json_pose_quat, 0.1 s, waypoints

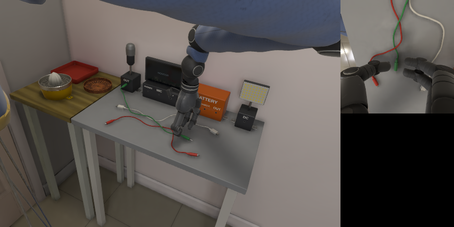R 688 -173 835, -1 0 -100, 98 19 -1, 29, tips 0 -26 159, 15 25 160, -15 25 160. Base. Camera 79 -598 1415, 64 52 -57, 67 -74 8
{"arm": {"position": [0.688, -0.173, 0.835], "rotation": [0.004, -0.635, -0.772, 0.001], "gripper": 0.029, "thumb": [0.000, -0.026, 0.159], "index": [0.015, 0.025, 0.160], "middle": [-0.015, 0.025, 0.160]}, "base": [0.000, 0.000, 0.000]}

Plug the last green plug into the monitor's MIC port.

{"arm": {"position": [0.688, -0.177, 0.832], "rotation": [0.004, -0.638, -0.770, 0.000], "gripper": 0.028, "thumb": [0.000, -0.027, 0.160]}, "base": [0.000, 0.001, 0.000]}
